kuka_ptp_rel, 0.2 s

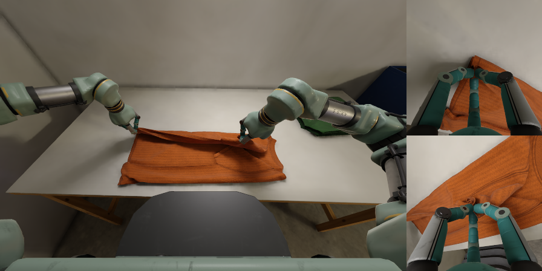R joints 80 46 -71 130 -142 110 18, 460 -158 918, 34 17 -92, -83 -42 -38, 1, tips 0 -9 144, 7 3 144, -8 2 144. L joints 103 52 -113 97 -115 80 -8, 559 324 859, 21 0 -98, 84 -51 18, 2, tips 0 9 144, 7 -3 144, -9 -5 144. Torso joints 286. Base. Head 0 48. Camera 105 1 1319, 67 0 -75, 0 -100 0

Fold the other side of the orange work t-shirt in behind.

R: PTP_REL {A1 0.75, A2 -0.04, A3 0.71, A4 -1.55, A5 0.98, A6 -0.39, A7 -1.18}
R: GRIP(13.9)
L: PTP_REL {A1 0.07, A2 -0.63, A3 0.03, A4 -1.42, A5 0.91, A6 0.52, A7 -1.29}
L: GRIP(11.1)
